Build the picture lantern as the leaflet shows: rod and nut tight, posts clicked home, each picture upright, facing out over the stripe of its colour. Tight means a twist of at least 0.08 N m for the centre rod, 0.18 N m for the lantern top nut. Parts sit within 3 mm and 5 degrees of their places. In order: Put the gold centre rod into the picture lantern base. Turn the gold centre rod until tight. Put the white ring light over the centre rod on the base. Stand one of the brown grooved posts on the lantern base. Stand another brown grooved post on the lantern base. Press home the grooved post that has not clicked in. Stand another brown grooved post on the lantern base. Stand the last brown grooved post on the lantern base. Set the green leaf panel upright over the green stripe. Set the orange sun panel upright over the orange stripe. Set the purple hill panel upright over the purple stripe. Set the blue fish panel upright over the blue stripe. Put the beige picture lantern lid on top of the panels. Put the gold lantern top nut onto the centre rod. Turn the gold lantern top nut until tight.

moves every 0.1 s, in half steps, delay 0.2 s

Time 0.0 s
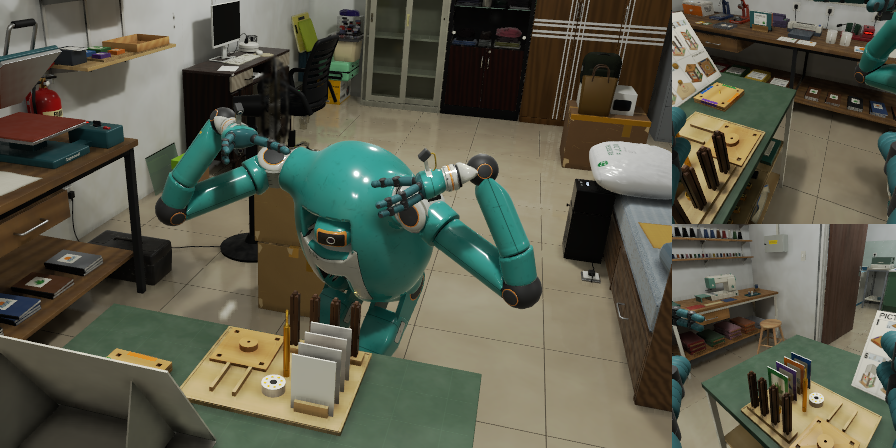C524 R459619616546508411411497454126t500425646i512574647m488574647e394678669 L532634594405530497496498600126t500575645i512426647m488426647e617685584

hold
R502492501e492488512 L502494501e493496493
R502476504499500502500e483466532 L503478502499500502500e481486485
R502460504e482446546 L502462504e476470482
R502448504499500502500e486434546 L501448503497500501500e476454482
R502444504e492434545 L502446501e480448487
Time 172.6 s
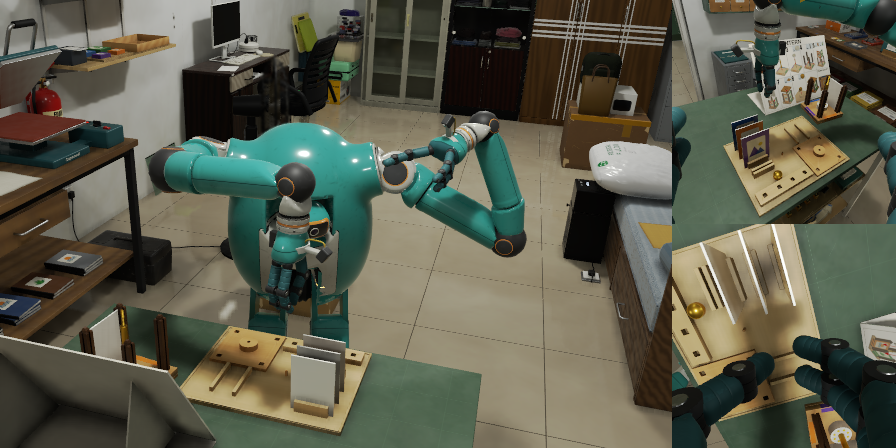C524 R488660517496600494456493410013t500485645i512514647m488515647e424610559 L548616583427530439435498576126t500575645i512426647m488426647e615669620

R537558495498484499500
R518556498
R506540499500498500500
R500522500
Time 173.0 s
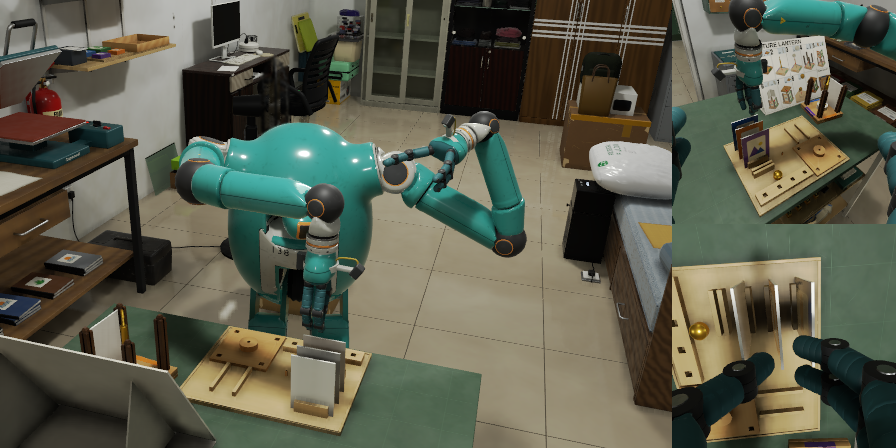C524 R500671516497600494473493404013t500485645i512514647m488515647e437616558 L549616583427530439435498576126t500575645i512426647m488426647e615669620

hold
R500500500
hold
R500502500
R500514500
R500528500
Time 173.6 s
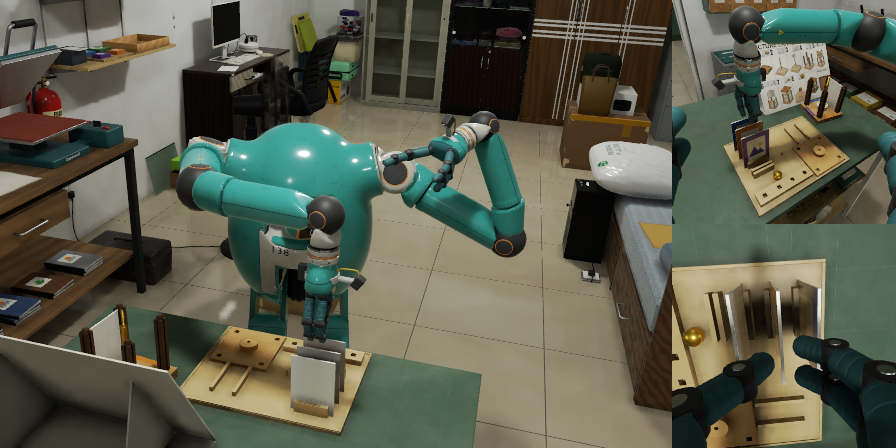C524 R500675516497600494473493404013t500485645i512514647m488515647e437619558 L548616583427530439436498576126t500575645i512426647m488426647e615669620

R501538503
R501542503
R500534500
R500524500
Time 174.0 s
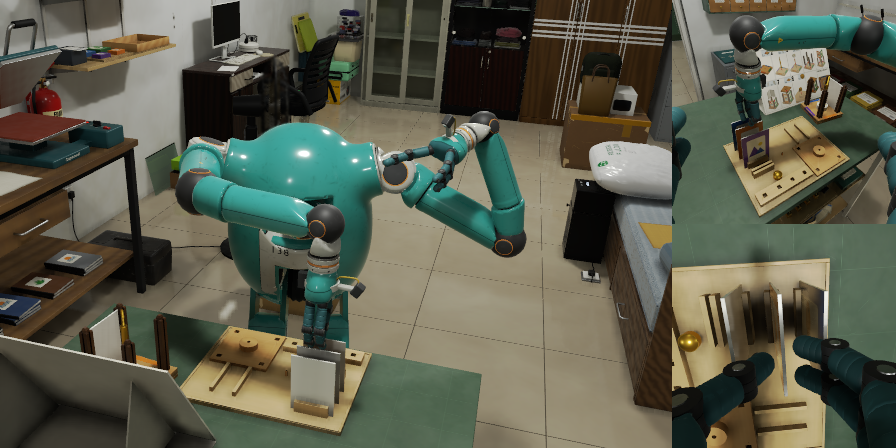C524 R500680516497600494473493404013t500485645i512514647m488515647e437622557 L548616583427530439436498576126t500575645i512426647m488426647e615669620

R500512500
hold
hold
Rt500504500i500495500m500495500
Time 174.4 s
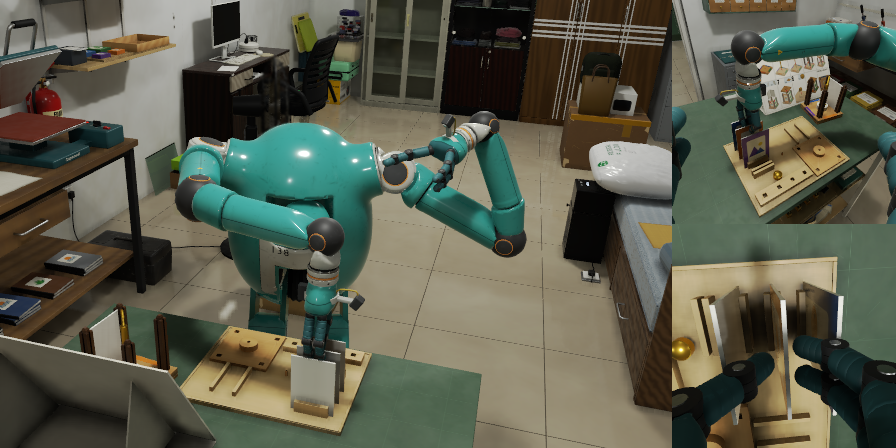C524 R500686516497600494473493404013t500485645i512514647m488515647e437625557 L548616583427530439436498576126t500575645i512426647m488426647e615669620

Ri500494500
Rt500504501i500494500m500494500
Rt500504500i500494499m500494499
Rt500505500i500495500m500494500
Rt500501500i500499500m500498500
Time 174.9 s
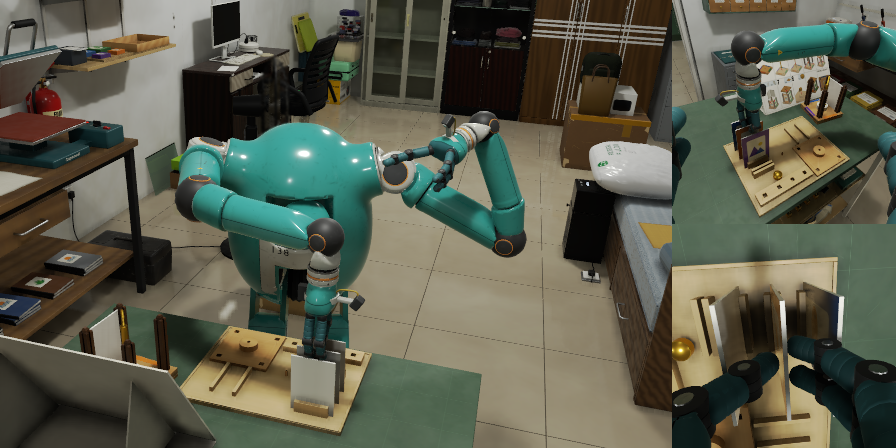C524 R500686516497600494473493404004t500488645i512509647m488510647e437625557 L548616583427530439436498576126t500575645i512426647m488426647e615669620

Rt500504498i500497499m500498499
Rt500508496i500494497m500495497
Rt500510495i500492496m500493496
hold
Rt500510496m500493497
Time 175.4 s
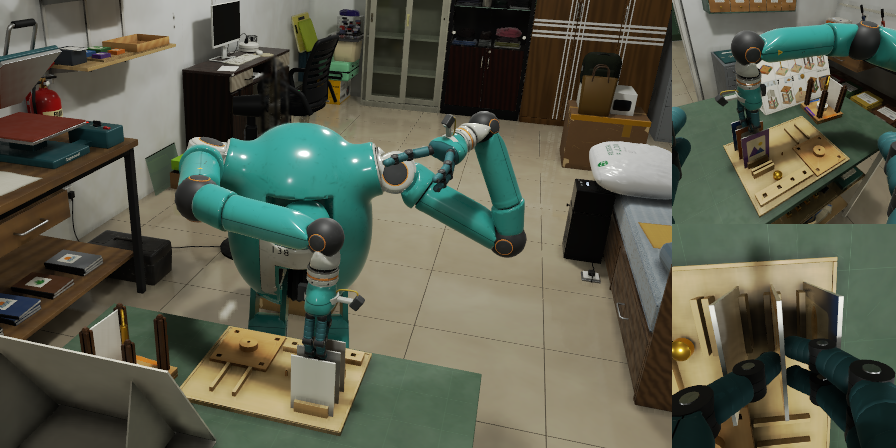C524 R500686516497600494473493404000t500491645i512507647m488507646e437625557 L548616583427530439436498576126t500575645i512426647m488426647e615669620

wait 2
R500482500
R498460499
R494432501
R488416504
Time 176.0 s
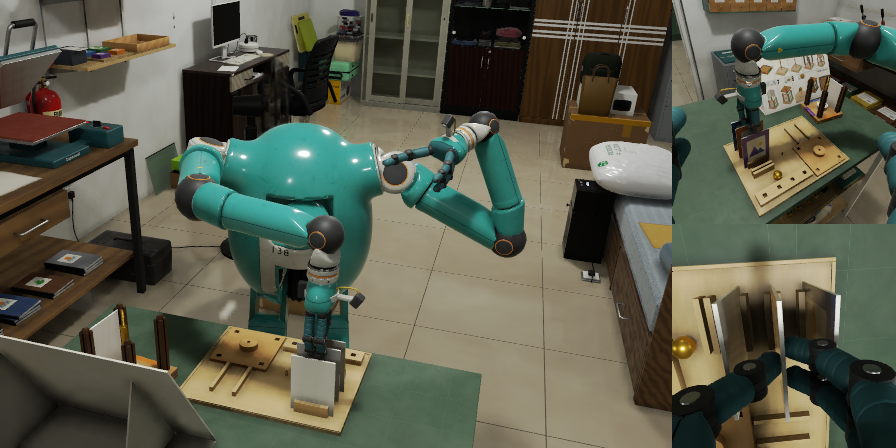C524 R500683516497600494473493404000t500491645i512506647m488507646e437624557 L548616583427530439436498576126t500575645i512426647m488426647e615669620

R468414508
R449424512499500502500
R424438517499502502500
R406452522500504500500e401466511
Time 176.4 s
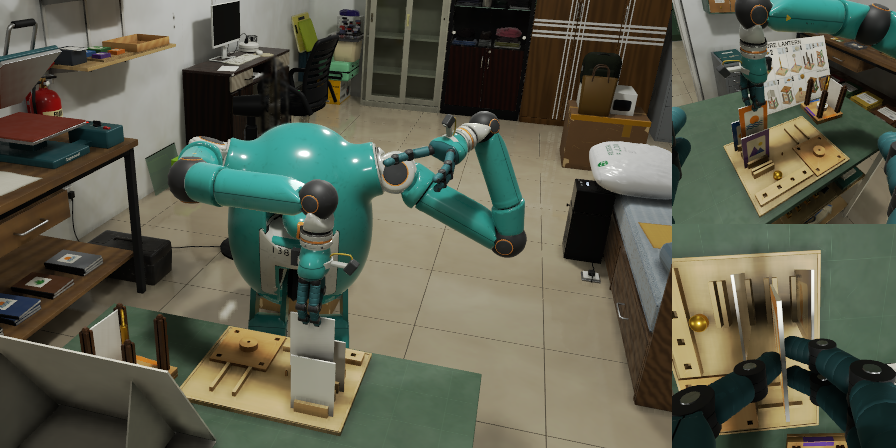C524 R495666517497600493473493404000t500491645i512506647m488507646e433615558 L549616583427529439436498576126t500575645i512426647m488426647e615669620

R394462526500504500500
R391466526499504502500
R390468525499504502500
R390470525502504501500
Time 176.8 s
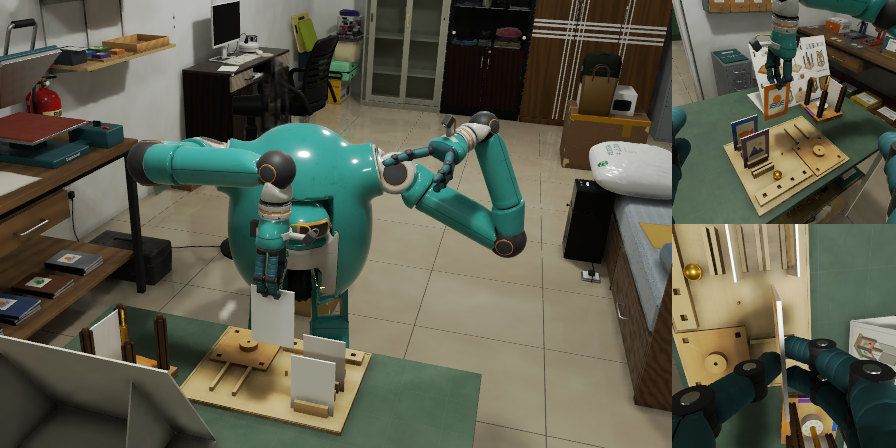C524 R474655522497600492471491405000t500491645i512506647m488507646e413608561 L548616583427530439436498576126t500575645i512426647m488426647e615669620

R392468525502504501500
R390468525499506502500
R390468525
R391468526501504503500e424488560
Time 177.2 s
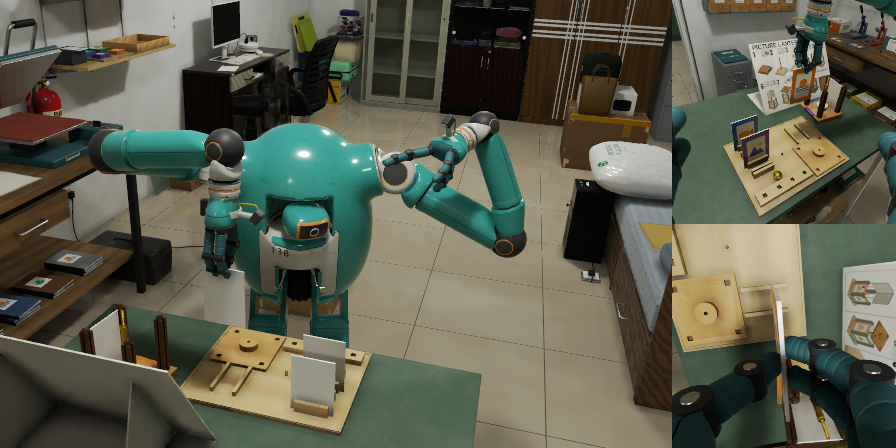C524 R450648528496600491468490406000t500491645i512506647m488507646e391605569 L548616583427530439436498576126t500575645i512426647m488426647e615669620

R392468525501504503500e431486564
R395470524499504502500
R404476522500504500500
R417486520500504500500
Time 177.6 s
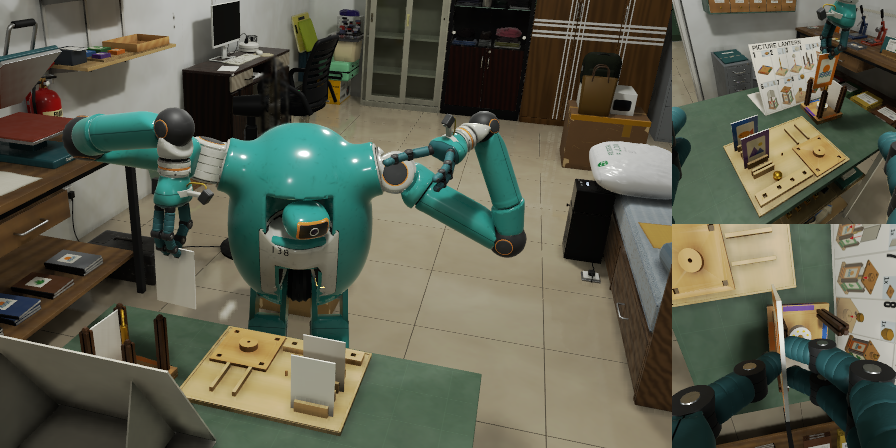C524 R426641534495599490465489407000t500491645i512506647m488507646e374603582 L548616583427529439436498576126t500575645i512426647m488426647e615669620

R441506513
R461526508501502503500
R481534504
R492534502
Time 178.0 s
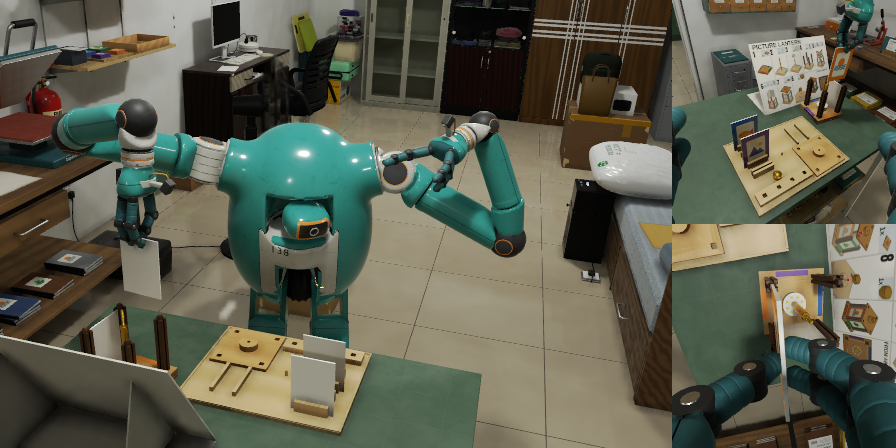C524 R409640538495599490463489408000t500491645i512506647m488507646e363604594 L548616583427530439436498576126t500575645i512426647m488426647e615669620

R497520501
R500506500
hold
hold
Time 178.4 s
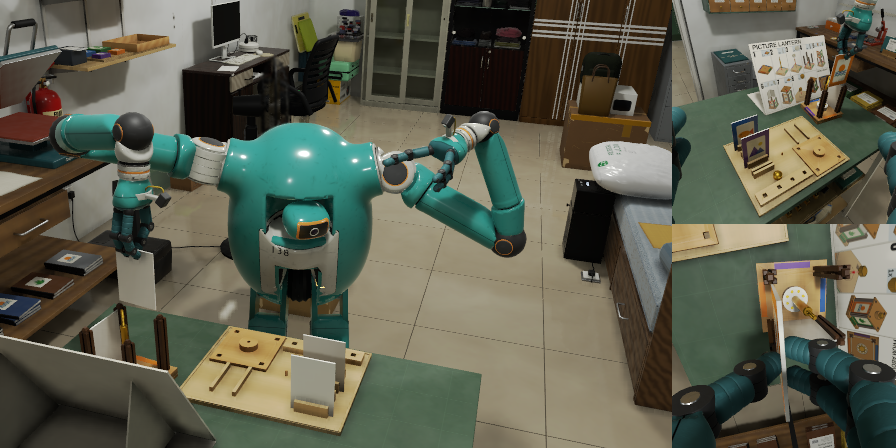C524 R408646538494599490462489408000t500491645i512506647m488507646e361606596 L548616583427530439436498576126t500575645i512426647m488426647e615669620

R501504498
R499508497501500498500
R499510497502502497500
R498510499502502497500
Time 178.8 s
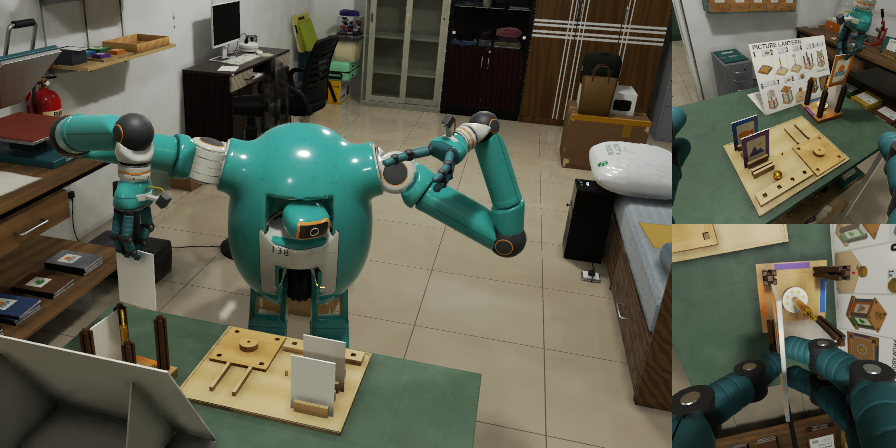C524 R408647538494599490462489408000t500491645i512506647m488507646e361606596 L548616583427530439436498576126t500575645i512426647m488426647e615669620

R498510499
R500510500
R500510500
R500510500
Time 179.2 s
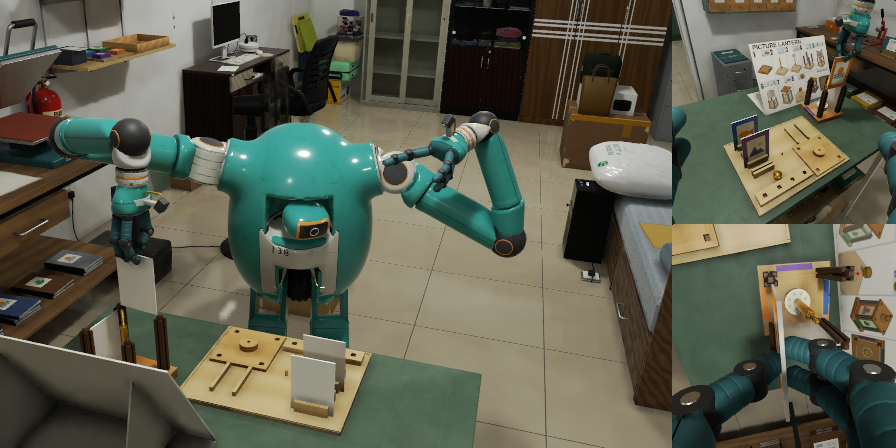C524 R407649538496600492461491408000t500491645i512506647m488507646e361607596 L548616583427530439436498576126t500575645i512426647m488426647e615669620

R500510500
R500508500
R500508500
R500510500
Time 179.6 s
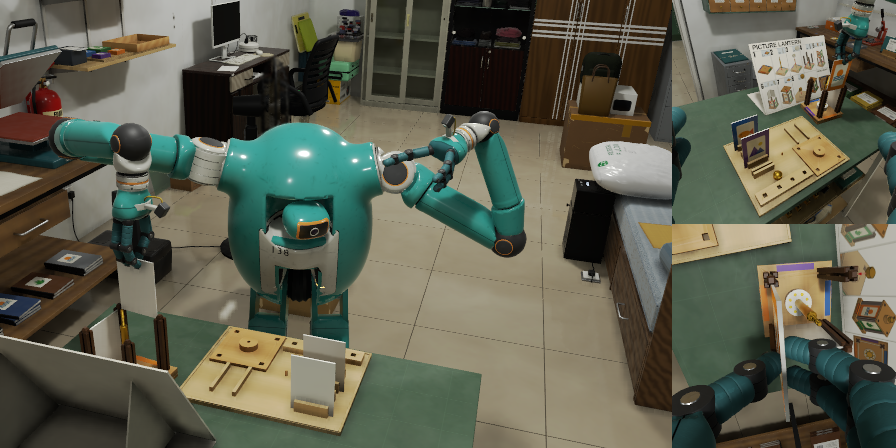C524 R407651538496600492461491408000t500491645i512506647m488507646e360608596 L548616583427530439436498576126t500575645i512426647m488426647e615669620

R500510500
R500508500
hold
hold
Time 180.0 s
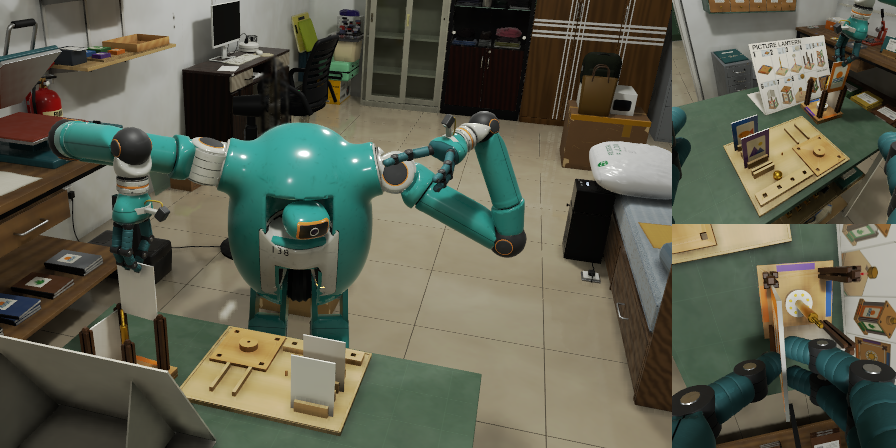C524 R407653538496600492461491408000t500491645i512506647m488507646e360608596 L548616583427530439436498576126t500575645i512426647m488426647e615669620

R500500500
hold
R500506500
R500522500
R500540500
R500550500e497506501
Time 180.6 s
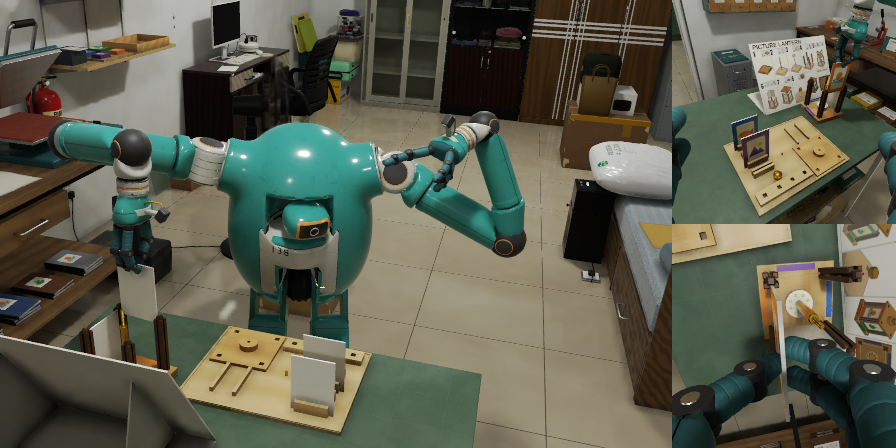C524 R407654538496600492461491408000t500491645i512506647m488507646e360609596 L548616583427530439436498576126t500575645i512426647m488426647e615669620

R500554500
R500554500
R500556500
R500558500
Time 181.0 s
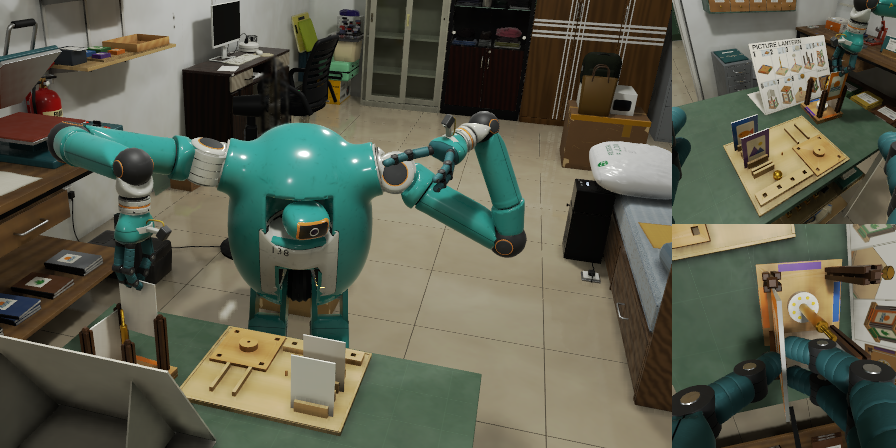C524 R407664538496600492461491408000t500491645i512506647m488507646e359611597 L548616583427530439436498576126t500575645i512426647m488426647e615669620

R500554500
R500546500
R501536498
R501526498
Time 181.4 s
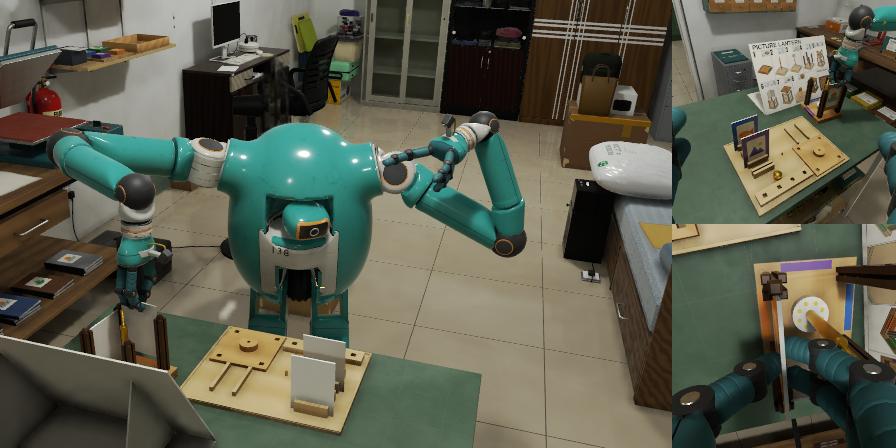C524 R407677538496600492461491408000t500491645i512506647m488507646e358615596 L548616583427530439436498576126t500575645i512426647m488426647e615669620

R500514500
R500506500
Rt500506498i500495498m500496499
Rt500501500i500499500m500499500
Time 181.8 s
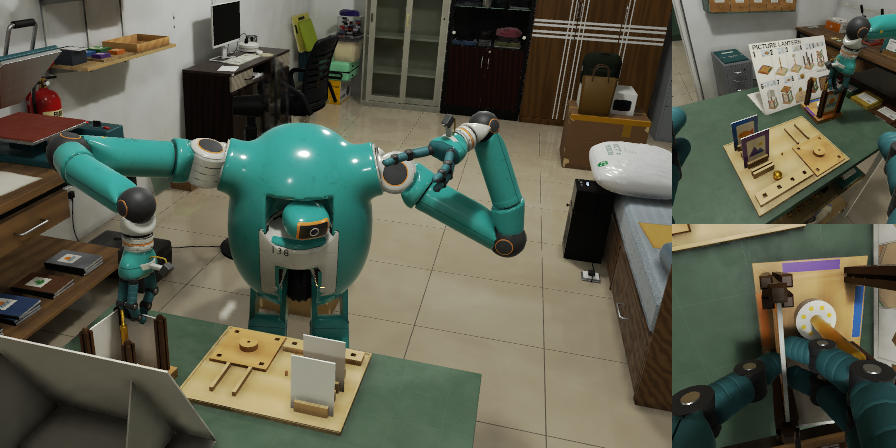C524 R407683538496600492461491408000t500491645i512506647m488507646e358617596 L548616583427530439436498576126t500575645i512426647m488426647e615669620

Rt500499500i500501500m500501500
Rt500497500i500503500m500503500
Rt500496500i500504500m500504500
Rt500495500i500506500m500505500
Rm500504500
R500500500m500503500
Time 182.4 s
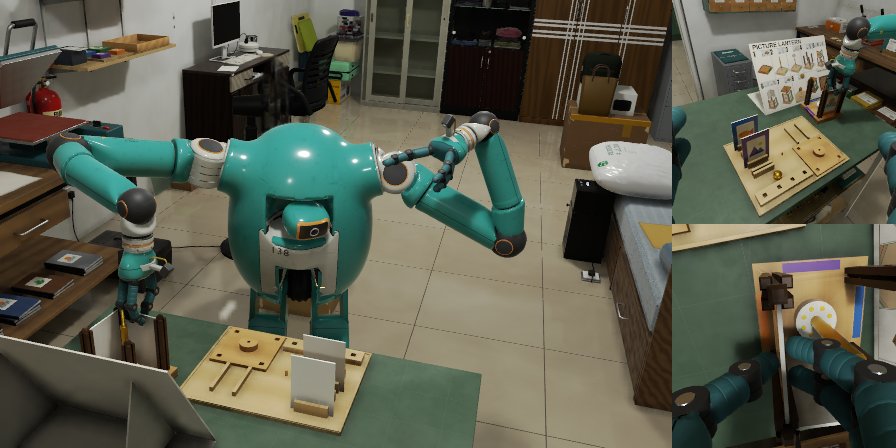C524 R407683538496600492461491408006t500487646i512510647m488510647e358617596 L548616583427530439436498576126t500575645i512426647m488426647e615669620

hold
hold
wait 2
R500482500
R500462500
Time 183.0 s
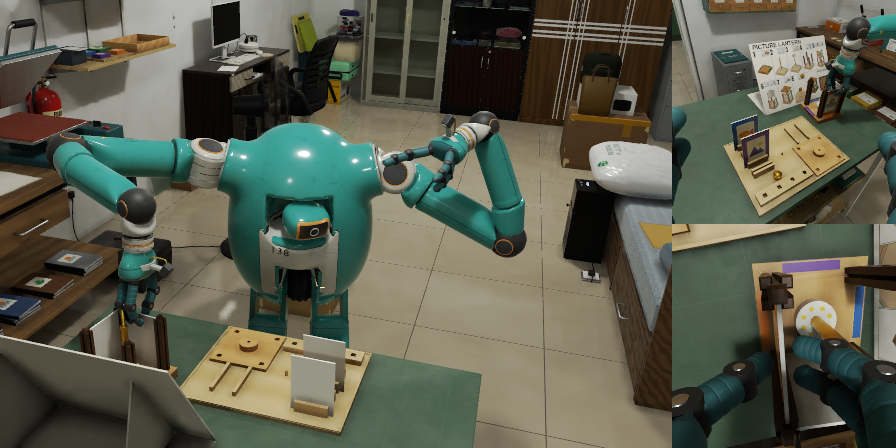C524 R407683538496600492461491408012t500484646i512514647m488514647e358617596 L548616583427530439436498576126t500575645i512426647m488426647e615669620

R504438501
R513424499i500501500m500501500
R528426497501498498500e517474485
R547438495
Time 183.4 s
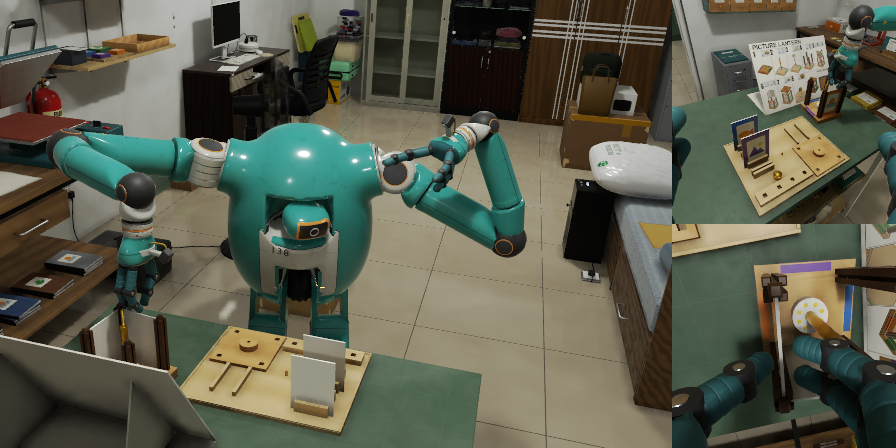C524 R408673538496600491461491408012t500484646i512514647m488514647e358614596 L548616583427530439436498576126t500575645i512426647m488426647e615669620

R570458492499498497500
R590478490499496494500
R604490488499496494500
R611498488499496494500e561496437
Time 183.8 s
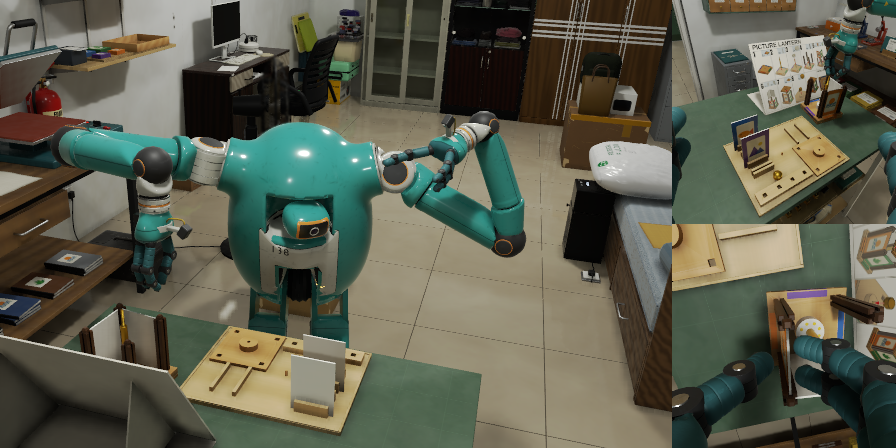C524 R421661536498600491463491408013t500484646i512515647m488515647e363610590 L548616583427530439436498576126t500575645i512426647m488426647e615669620

R613500489499494494500e566496441
R611500488497494493500e571500444
R613498486498496492500e575500449
R611502488500496493500e580502452
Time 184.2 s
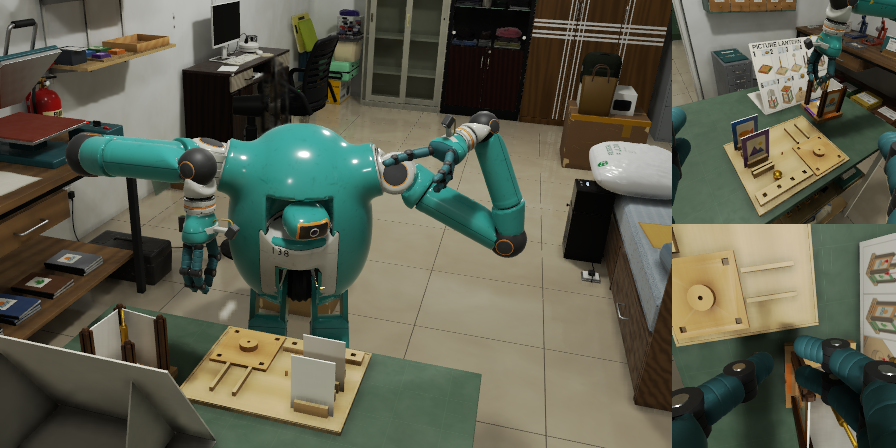C524 R445660533502600490466492406013t500484646i512515647m488515647e377610576 L548616583427530439435498576126t500575645i512426647m488426647e615669620

R614502487497496493500e585502455
R614500487497496493500e588502462
R611500488499494494500e588502469
R609500488497494493500
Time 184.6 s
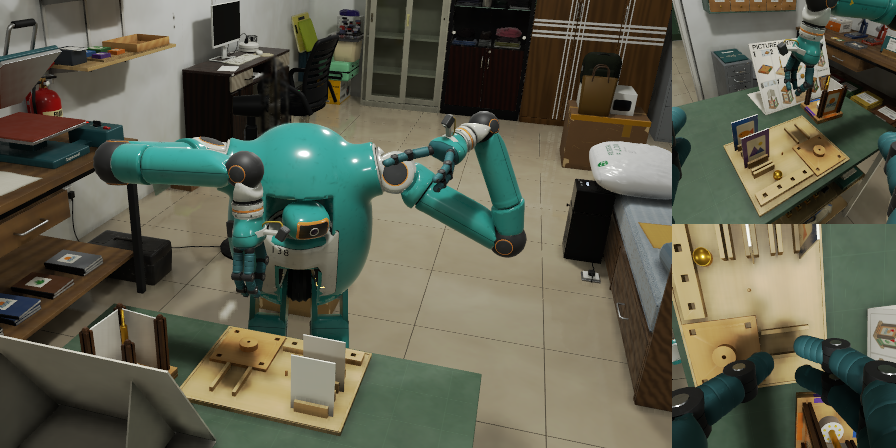C524 R470661530508599490468493405013t500484646i512515647m488515647e395610565 L548616583427530439435498576126t500575645i512426647m488426647e615669620

R593516490499496494500
R578524492499498494500
R555542493498498496500
R534556496498498496500
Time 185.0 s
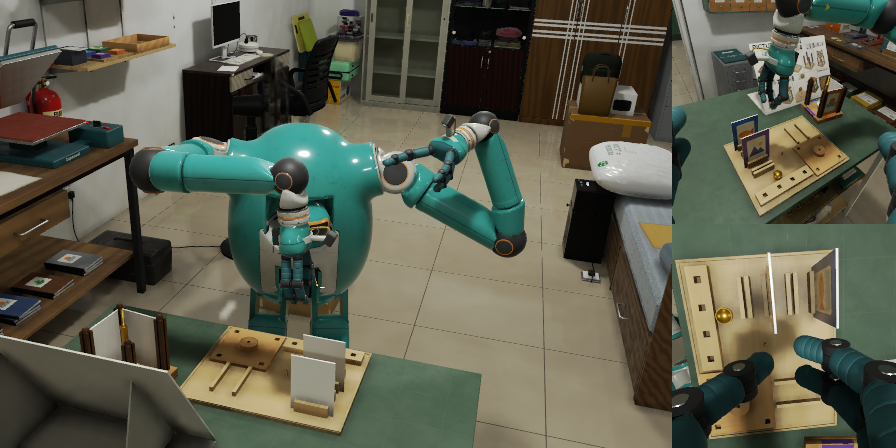C524 R493662528512599490471493404013t500484646i512515647m488515647e414611559 L549616583427530439435498576126t500575645i512426647m488426647e615669620

R516552498
R503540499
R500520500
hold
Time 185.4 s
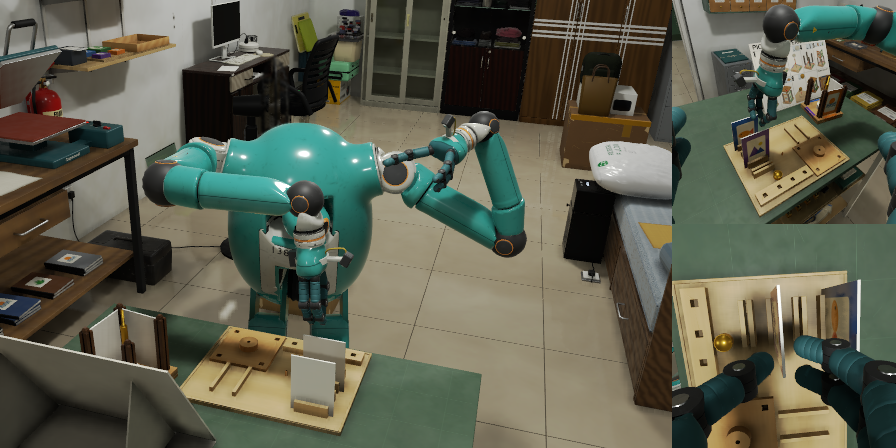C524 R499673527514598489472493404013t500484646i512515647m488515647e421617557 L548616583427530439435498576126t500575645i512426647m488426647e615669620

hold
hold
R498514499
R498530499
R498540499
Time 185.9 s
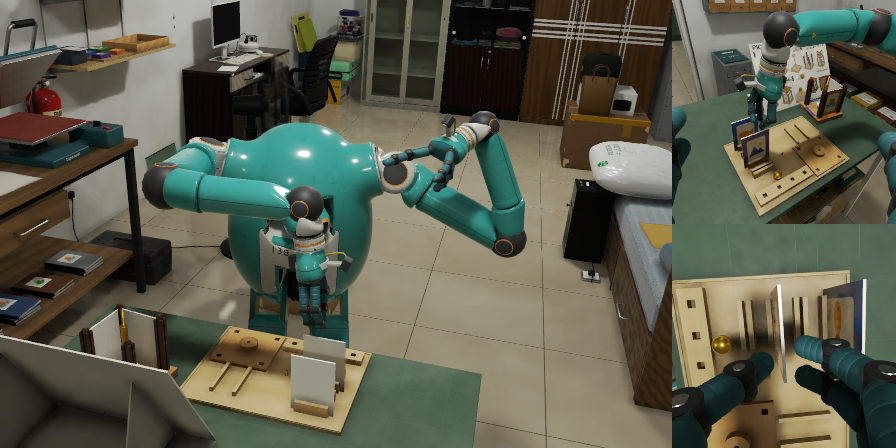C524 R499675527514598489472493404013t500484646i512515647m488515647e421618557 L548616583427530439436498576126t500575645i512426647m488426647e615669620

R500542500
R500536500
R500524500
R500512500
